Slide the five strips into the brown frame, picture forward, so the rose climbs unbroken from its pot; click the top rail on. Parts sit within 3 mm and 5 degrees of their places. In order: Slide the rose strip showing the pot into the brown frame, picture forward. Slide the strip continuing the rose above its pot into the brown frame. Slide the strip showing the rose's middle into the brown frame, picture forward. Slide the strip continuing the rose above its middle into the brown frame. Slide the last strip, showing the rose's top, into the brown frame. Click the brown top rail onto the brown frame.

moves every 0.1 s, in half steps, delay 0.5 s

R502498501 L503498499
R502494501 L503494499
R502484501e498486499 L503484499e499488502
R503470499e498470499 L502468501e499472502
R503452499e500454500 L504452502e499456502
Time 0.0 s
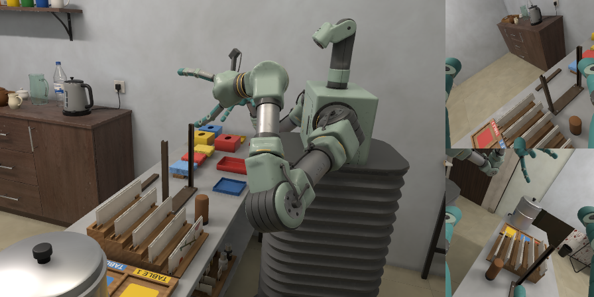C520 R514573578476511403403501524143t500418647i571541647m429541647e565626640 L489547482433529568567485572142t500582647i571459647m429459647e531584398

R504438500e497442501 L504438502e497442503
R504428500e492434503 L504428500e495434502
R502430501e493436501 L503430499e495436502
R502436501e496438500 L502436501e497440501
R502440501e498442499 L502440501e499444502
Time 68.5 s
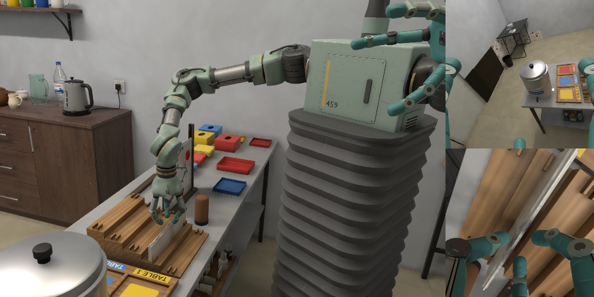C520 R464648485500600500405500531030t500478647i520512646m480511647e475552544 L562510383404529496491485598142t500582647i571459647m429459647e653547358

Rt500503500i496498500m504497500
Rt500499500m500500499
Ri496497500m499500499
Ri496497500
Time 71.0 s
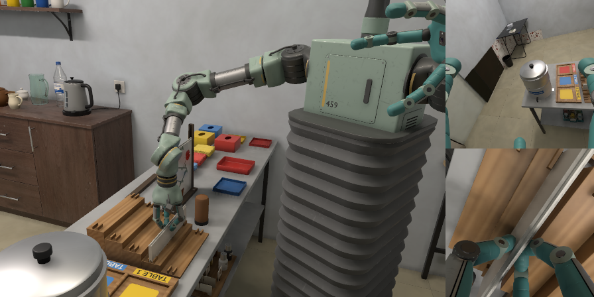C520 R464653485500600500405500530004t500487645i502506645m493506642e475554543 L562510383404529496491485598142t500582647i571459647m429459647e653547358

R483360514501550498500
R477366520501568498500
R469372523502582501500
R469378525502590501500
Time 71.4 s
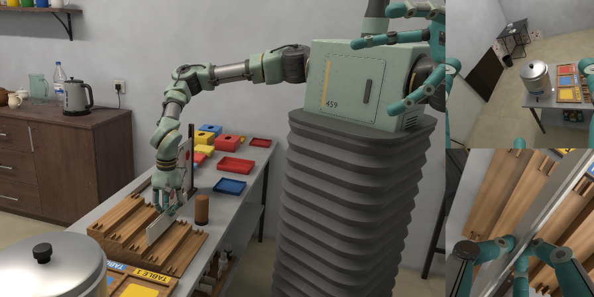C520 R463635486499600500406500533004t500487645i502506645m493506642e474545549 L562510383404529496491485598142t500582647i571459647m429459647e653547358

R466380526502594501500
R466382526503594499500
R469388530502594501500
R473396534502594501500
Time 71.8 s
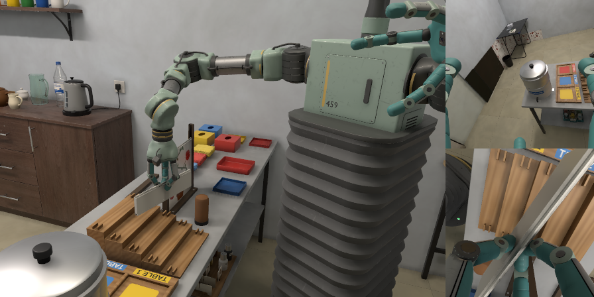C520 R460614488500600500421500561004t500487645i502506645m493506642e475536555 L562510383404529496491485598142t500582647i571459647m429459647e653547358

R481408546502594501500
R488424559502594501500
R499442574502592501500
R508462587504592502500
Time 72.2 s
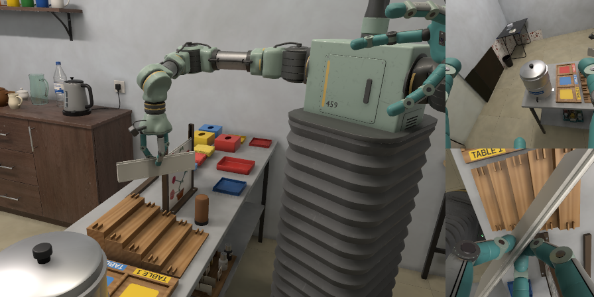C520 R454596492500600501461499592004t500487645i502506645m493506642e476530558 L562510383404529496491485598142t500582647i571459647m429459647e653547358

R515478600504594502500
R524490610504594502500
R528498616504594502500
R528500619504594502500
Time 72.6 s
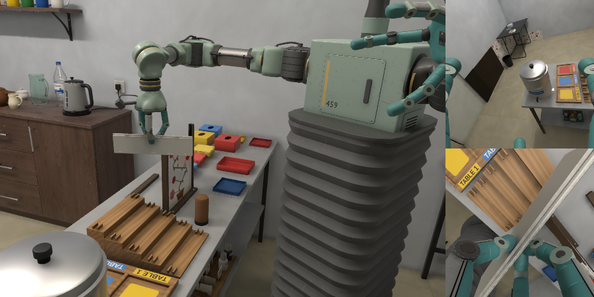C520 R451583500500600502512498599004t500487645i502506645m493506642e478526565 L562510383404529496491485598142t500582647i571459647m429459647e653547358

R530502620504594502500
R530502620503594503500
R531502618503592503500
R531504618503592503500
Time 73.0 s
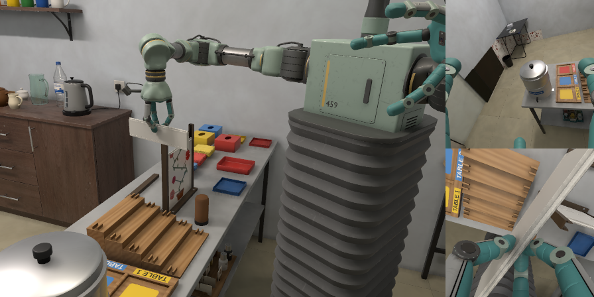C520 R454581517501600503559497581004t500487645i502506645m493506642e486527578 L562510383404529496491485598142t500582647i571459647m429459647e653547358

R530502615503590503500e576516564 Le498504499
R529502608503586503500
R524502595504574502500
R521502578504562502500
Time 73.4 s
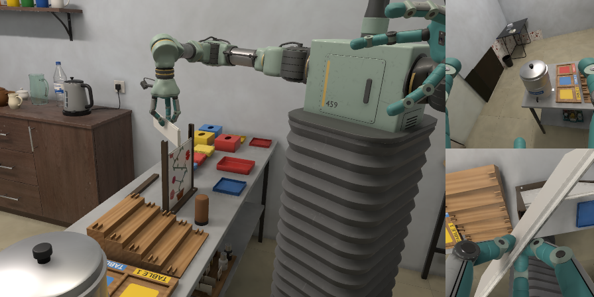C520 R458582536501600504591498541004t500487645i502506645m493506642e497529592 L562510383404529496491485598142t500582647i571459647m429459647e652547358

R516500560502546501500
R514498542502534501500
R509498528502522501500
R507498519502514501500
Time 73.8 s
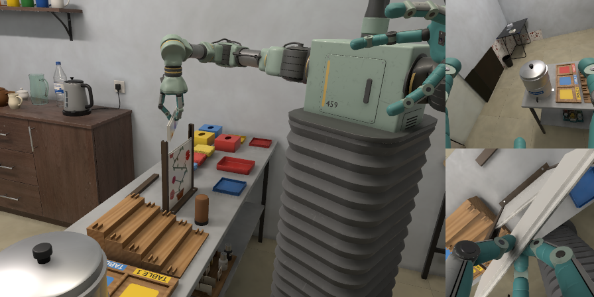C520 R462582553501600504600499495004t500487645i502506645m493506642e510531601 L562510383404529496491485598142t500582647i571459647m429459647e652547358

hold
hold
R504498502500502500500
hold
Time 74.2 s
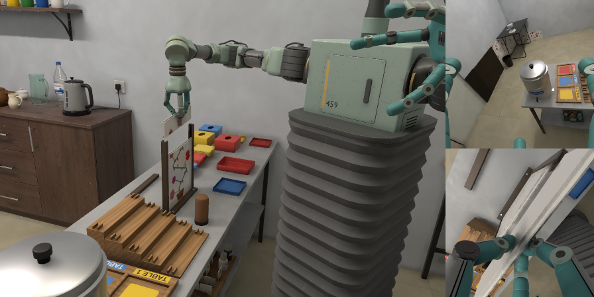C520 R464583561502600505596500473004t500487645i502506645m493506642e515532605 L562510383404529496491485598142t500582647i571459647m429459647e652547358

hold
hold
hold
hold
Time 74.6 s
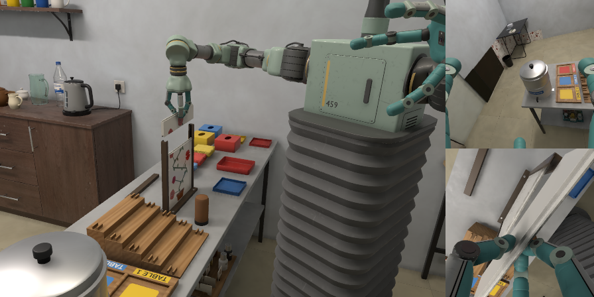C520 R464583563502600506595500470004t500487645i502506645m493506642e516532605 L562510383404529496491485598142t500582647i571459647m429459647e652547358

R504496500
hold
hold
R503496499
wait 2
R503506503500496500500
R505516504500492500500
R505524504500492500500
R504528502
R503524499
R500516496
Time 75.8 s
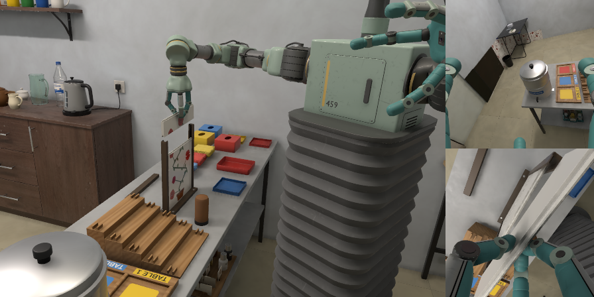C520 R464583562502600505595500469004t500487645i502506645m493506642e516532605 L562510383404529496491485598142t500582647i571459647m429459647e652547358

R501508494
R501504494497500501500
R502504496495498502500
R504506502490498502500e513516506
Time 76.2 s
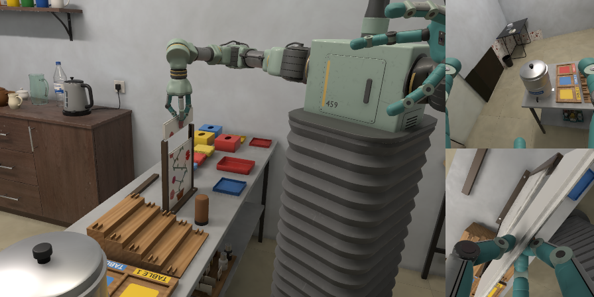C520 R464587563502600506596500473004t500487645i502506645m493506642e517532606 L562510383404529496491485598142t500582647i571459647m429459647e652547358

R503512503492500503500
R503518503492500503500
R503534503
R505550503
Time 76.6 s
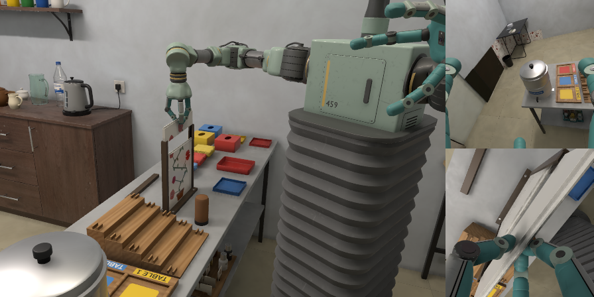C520 R464589562502600505596500473004t500487645i502506645m493506642e516533606 L562510383404529496491485598142t500582647i571459647m429459647e652547358

R504556502
R504554502
R504544502
R504534502
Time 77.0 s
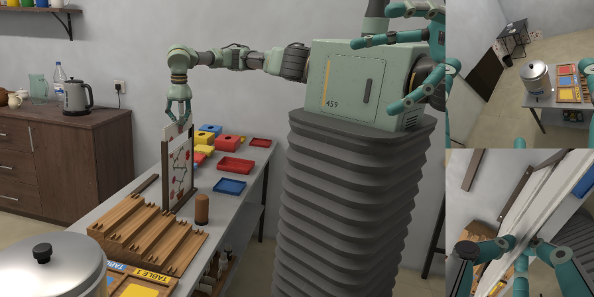C520 R464592563501600501596500473004t500487645i502506645m493506642e519535607 L562510383404529496491485598142t500582647i571459647m429459647e652547358

hold
hold
hold
hold
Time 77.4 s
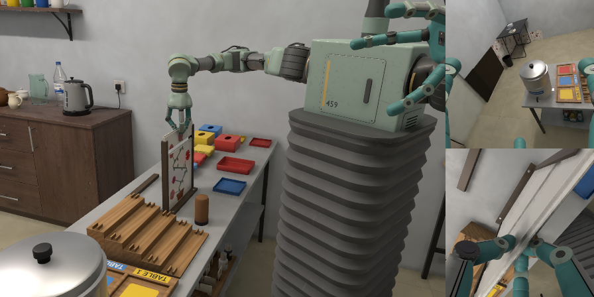C520 R464601563501600500596499473004t500487645i502506645m493506642e519536607 L562510383404529496491485598142t500582647i571459647m429459647e652547358

R502504501
hold
hold
R502500501t500529480i469478466m528482473
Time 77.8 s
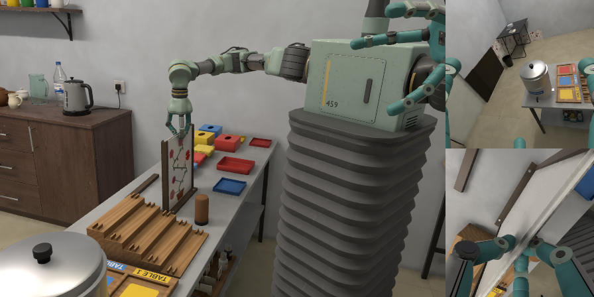C520 R464604563500600500596500473004t500487645i502506645m493506642e519537607 L562510383404529496491485598142t500582647i571459647m429459647e652547358

R502498501t500511495i487491491m511493493
Rt500499500i501500500m499500500
Rt500498500i502501500m499501500
Rt500497500i502501500m498501500
Rm500500499
Ri501500499
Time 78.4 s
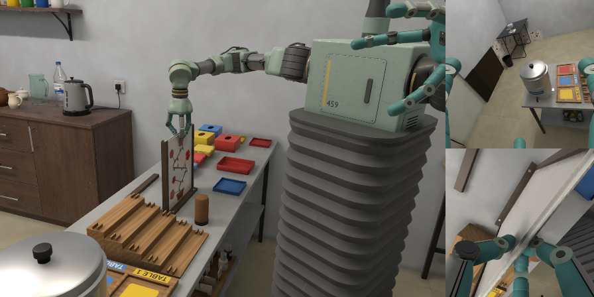C520 R464603563500600500596500473004t500486645i502506645m493506642e519537607 L562510383404529496491485598142t500582647i571459647m429459647e652547358

hold
R504490502t500497500i505502500m498501501e500504500
R502454501t500487500i518508501m487506503e498496499
R502410501t500479501i525511502m479511504e496490498
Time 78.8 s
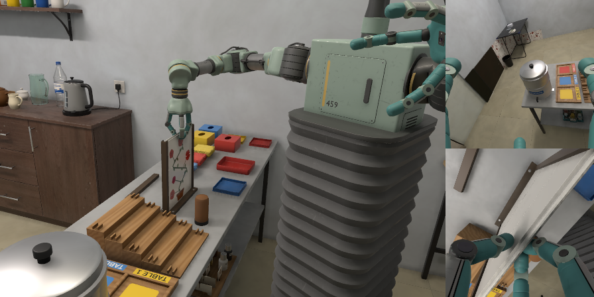C520 R464604563500600500596500473010t500483646i505508645m491508643e519537607 L562510383404529496491485598142t500582647i571459647m429459647e652547358

R502376501i523510501m479510503e496476500
R504368500e492470498
R505400498m492503501e489478495
Ri503501500m496502500
hold
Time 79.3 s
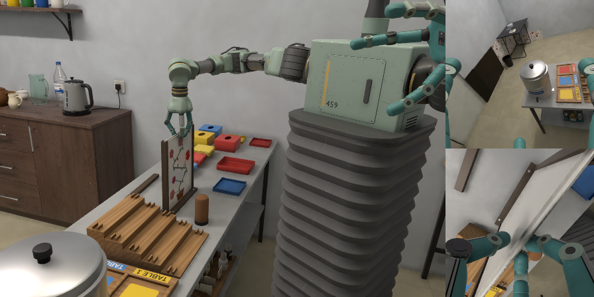C520 R464598563500600500596500473034t500471646i519514646m481512645e519536607 L562510383404529496491485598142t500582647i571459647m429459647e652547358

hold
hold
hold
B500499500
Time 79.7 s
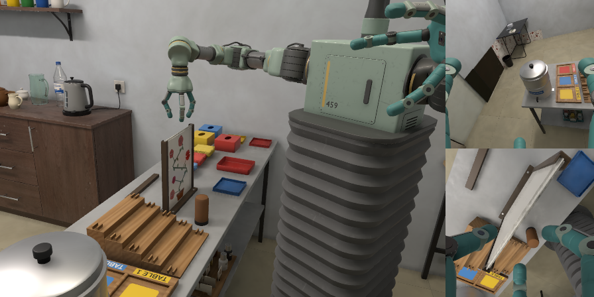C520 R464582563500600500596500473061t500461647i533520646m467519647e519533607 L562510383404529496491485598142t500582647i571459647m429459647e652547358

B496493500
B490481500
B483467500
B478456499
B474450499
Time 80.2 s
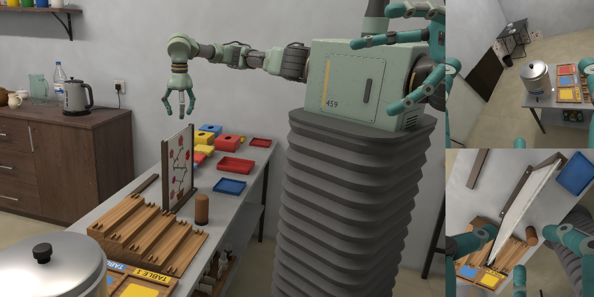C520 R464581563500600500596500473062t500461647i533520646m466520646e518533607 L562510383404529496491485598142t500582647i571459647m429459647e652547358

B473449499
B475452500
B479459500
B485469500
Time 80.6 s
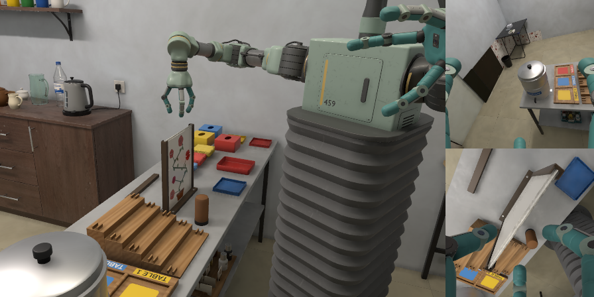C520 R462580571500600501596500474062t500461647i533520646m466520646e515533621 L560511391404529496491484598142t500582647i571459647m429459647e648547371

B491483500
hold
hold
R504494495
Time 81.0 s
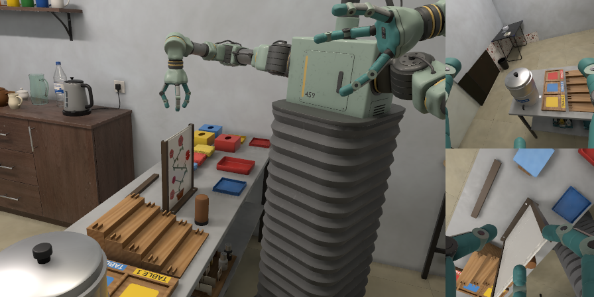C520 R455582599501600499596499473062t500461647i533520646m466520646e509533643 L552509420404529496491485599142t500582647i571459647m429459647e643548394

hold
hold
hold
hold
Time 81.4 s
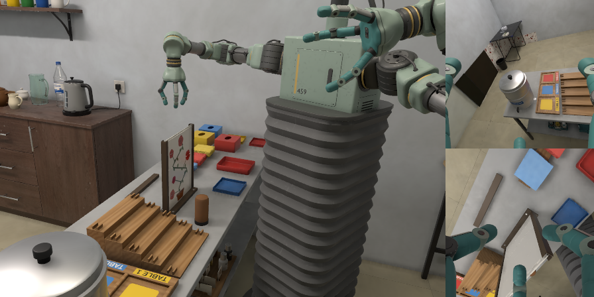C520 R454581605500600500596500473062t500461647i533520646m466520646e507533648 L551510424404529496491485598142t500582647i571459647m429459647e643548399

hold
hold
hold
hold
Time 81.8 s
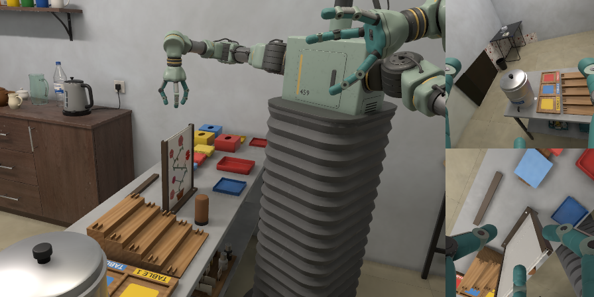C520 R454581604500600500596500473062t500461647i533520646m466520646e508533648 L551510423404529496491484598142t500582647i571459647m429459647e641547398

hold
hold
R489516495
R473538487
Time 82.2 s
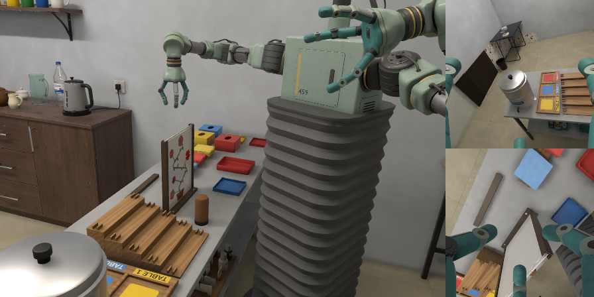C520 R454581604500600500596500473062t500461647i533520646m466520646e508533648 L551510424404529496491485598142t500582647i571459647m429459647e642547399

R452568475
R436592468
R425610463
R421620461
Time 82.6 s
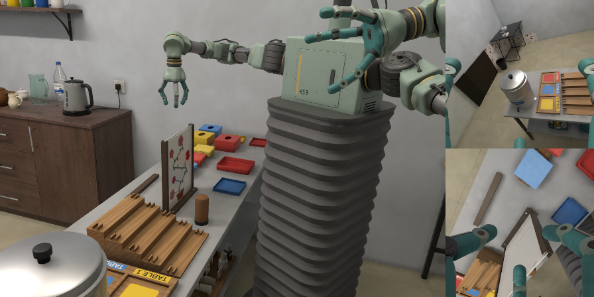C520 R454581604500600500596500473062t500461647i533520646m466520646e508533648 L551510424404529496491485598142t500582647i571459647m429459647e642547398

R424624465
R429628467
R438630471
R447632476
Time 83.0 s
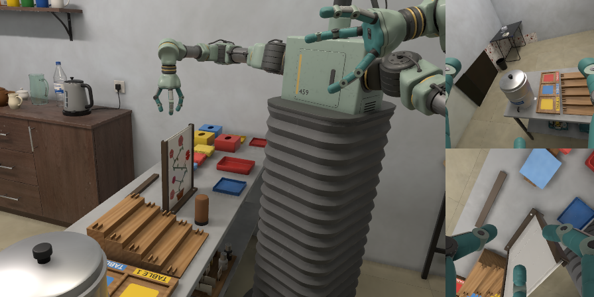C520 R446592600501600500596499473062t500461647i533520646m466520646e499533643 L551510424404529496491485598142t500582647i571459647m429459647e641547398

R458636481
R466636484498502504500
R473634487
R478624490
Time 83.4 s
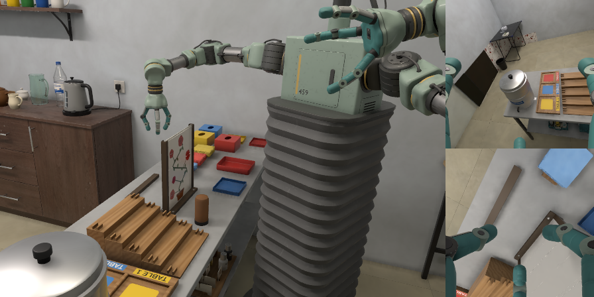C520 R433613594501600500596499473062t500461647i533520646m466520646e486532632 L551510424404529496491485598142t500582647i571459647m429459647e642547398

R485606491
R490586493501500503500
R494562495
R497542497
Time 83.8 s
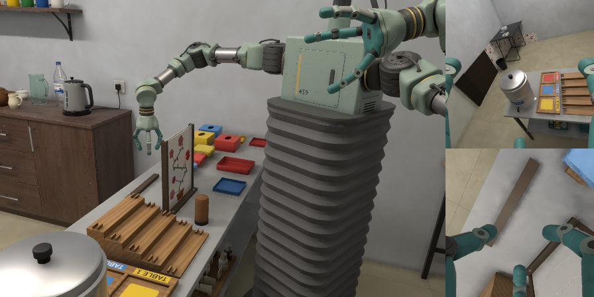C520 R426634591501600500596499473062t500461647i533520646m466520646e475536618 L551510424404529496491485598142t500582647i571459647m429459647e642547398

R499524497
R500514500
hold
hold
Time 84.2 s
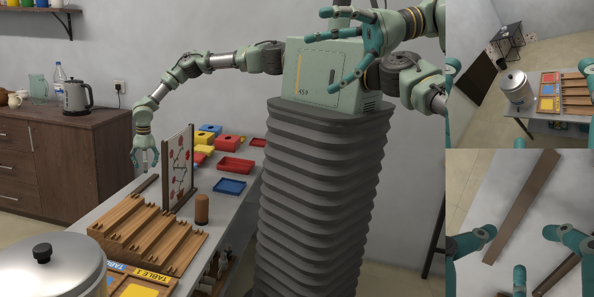C520 R423652590500600500596499473062t500461647i533520646m466520646e471544608 L551510424404529496491485598142t500582647i571459647m429459647e642547398

hold
hold
R503520499t500503500i498498500m503498500
R503544499t500508498i491494498m509495498
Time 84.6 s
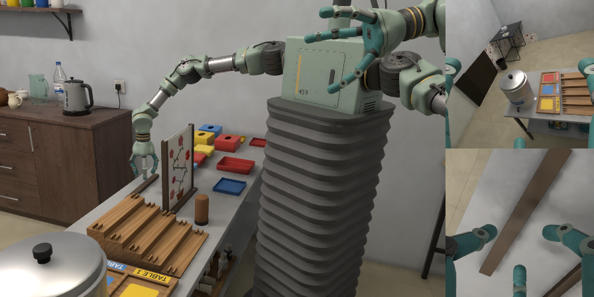C520 R423656589500600500596500473062t500461647i533520646m466520646e470547606 L551510424404529496491485598142t500582647i571459647m429459647e642547398

R503560497t500502500i498498500m502499500
R503560499t500509497i489494497m511494497
R503554499t500498501i503502501m498501501
R502548501
R504532502
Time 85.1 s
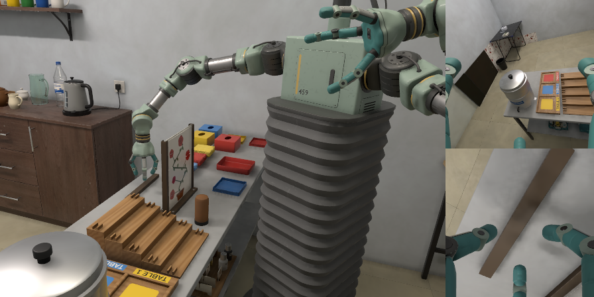C520 R423658589500600500596500473060t500462647i533519646m467519646e470550604 L551510424404529496491485598142t500582647i571459647m429459647e642547398

Rm497502501
Rt500499500
hold
hold
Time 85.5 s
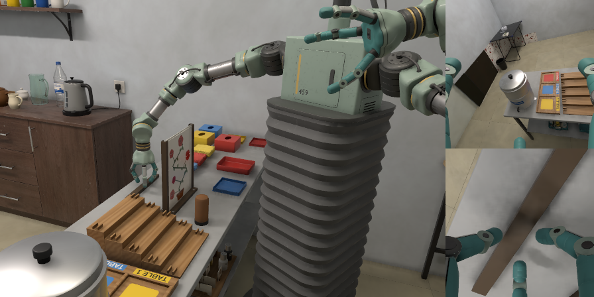C520 R422668589500600500596500473047t500468646i527515645m473515645e470558599 L551510424404529496491485598142t500582647i571459647m429459647e642547398

R503500499
Rt500505500i497498501m503498501
Rt500512500i490494500m510494500
Rt500512500
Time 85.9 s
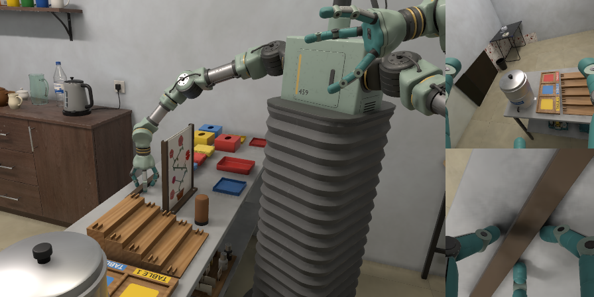C520 R423671589500600500596500473055t500464647i530518646m470518646e470561598 L551510424404529496491485598142t500582647i571459647m429459647e642547398

Rt500512500i489494500m511494500
Rt500501500i495497500m502499500
Rt500516492i482488490m519488490
Rt500531481i466479473m535478473
Rt500541471i459474459m542474459
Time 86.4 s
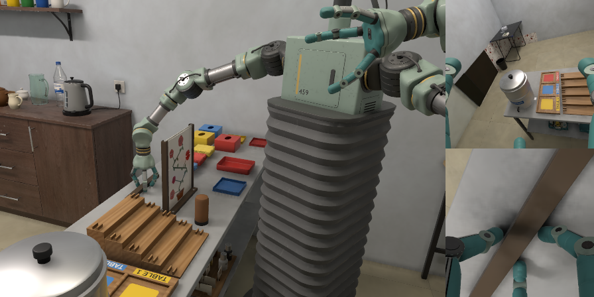C520 R423671589500600500596500473040t500473647i524514647m476514647e470561597 L551510424404529496491485598142t500582647i571459647m429459647e642547398

Ri468475467m532475467
Rt500542471i476474476m523474475
Rt500540473i478473477m527475471
Ri474475472
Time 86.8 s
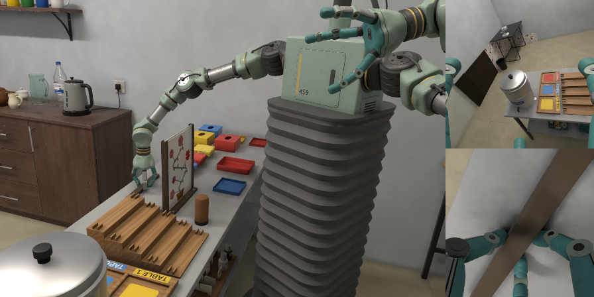C520 R422671589500600500596500473024t500475646i513512643m488512643e470561597 L551510424404529496491485598142t500582647i571459647m429459647e642547398

R504498500m527475469
Ri473475470
hold
hold
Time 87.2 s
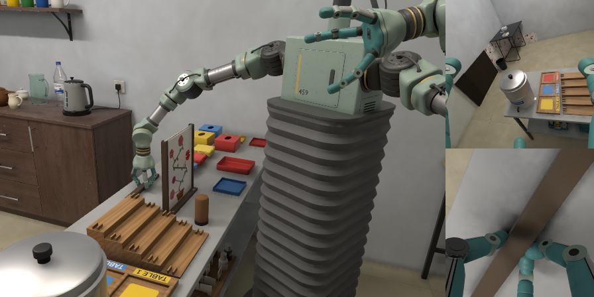C520 R422671589500600500596500473018t500476646i505513640m495513640e470561597 L551510424404529496491485598142t500582647i571459647m429459647e642547398

R504490500
R503478499
R503450499
R503418497
R507388494
R511366490e503396561
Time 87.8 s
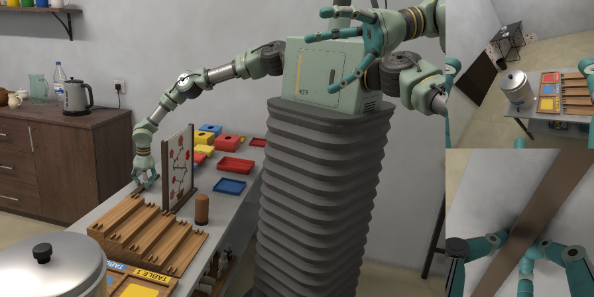C520 R423671589500600500596500473018t500477646i505513640m495513640e470560598 L551510424404529496491485598142t500582647i571459647m429459647e642547398

R521350483e518402575
R530338479500502500500
R536334475502502501500
R539332472502502501500
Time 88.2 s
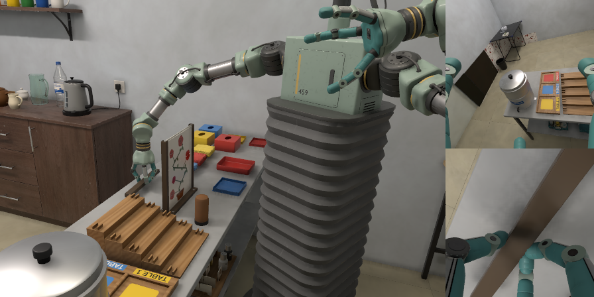C520 R423661589500600500596500473018t500477646i505513640m495513640e470551603 L551510424404529496491485598142t500582647i571459647m429459647e642547398

R539336472
R542338471503502499500
R543344469503502499500
R549350465504502500500
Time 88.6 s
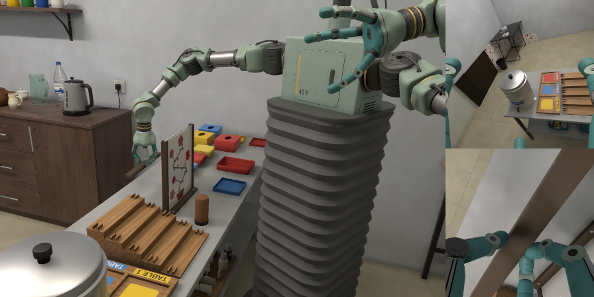C520 R426637586500600500596501472018t500477646i505513640m495513640e474536617 L551510424404529496491485598142t500582647i571459647m429459647e642547398

R560370462
R576392456
R592422448502502501500
R606448443502502501500
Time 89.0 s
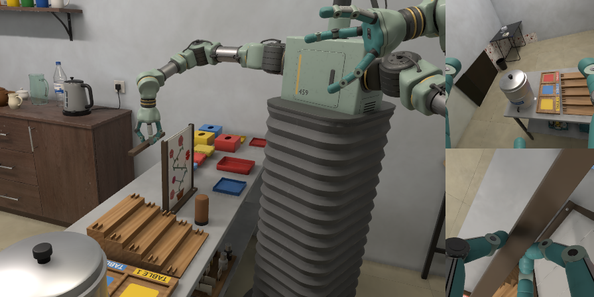C520 R432612581499600501596501471018t500477645i505513640m495513640e481531627 L551510424404529496491485598142t500582647i571459647m429459647e642547398

R614472440
R614490440503502499500
R602500446
R585504456
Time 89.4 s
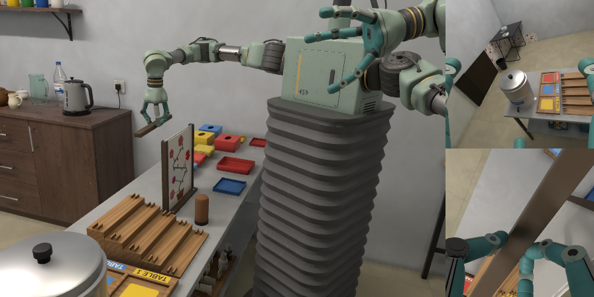C520 R443594574498600503596502470018t500477645i505513640m495513640e484530630 L551510424404529496491485598142t500582647i571459647m429459647e642547398

R563504468
R545502479500500500500
R530500488
R519500491
